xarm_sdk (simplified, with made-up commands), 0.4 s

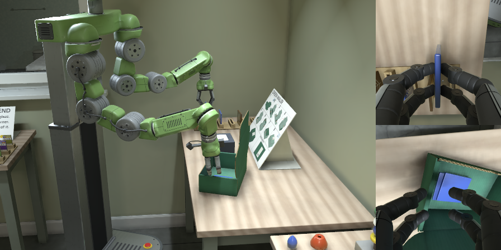R 567 -136 892, 6 30 -95, -29 92 27, 30, tips 18 -23 147, 18 23 147, -18 23 147, -18 -23 147. L 368 508 940, 3 -1 -100, -96 -28 -3, 1, tips 18 8 146, 18 -9 146, -18 -9 146, -18 9 145. Base. Camera 897 -1545 1599, -28 90 -34, 96 29 -2
right.set_servo_cartesian([566.7, -135.8, 892.4, 164.1, 7.9, -164.8])
right.set_gripper_position(200)
right.move_thumb(18.4, -23.1, 146.8)
right.move_index(18.4, 22.5, 146.5)
right.move_middle(-18.4, 22.7, 146.6)
right.move_ring(-18.4, -22.8, 146.7)
left.set_servo_cartesian([368.3, 508.4, 939.6, -178.5, -1.1, -73.7])
left.set_gripper_position(8)
left.move_thumb(18.4, 7.7, 145.7)
left.move_index(18.4, -9.4, 145.9)
left.move_middle(-18.4, -8.7, 145.8)
left.move_ring(-18.4, 8.5, 145.3)
base.move(0.0, 0.0, 0.0)

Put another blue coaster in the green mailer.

right.set_servo_cartesian([566.6, -135.0, 892.7, 164.1, 7.9, -164.8])
right.set_gripper_position(201)
right.move_index(18.4, 23.2, 147.0)
right.move_middle(-18.4, 23.1, 146.7)
right.move_ring(-18.4, -23.1, 146.8)
left.set_servo_cartesian([440.2, 412.3, 955.4, -172.0, -7.5, -94.2])
left.set_gripper_position(0)
left.move_thumb(18.4, -14.6, 132.1)
left.move_index(18.4, 23.6, 124.8)
left.move_middle(-18.4, 23.3, 125.9)
left.move_ring(-18.4, -22.9, 125.2)
base.move(-0.1, 0.1, 0.0)
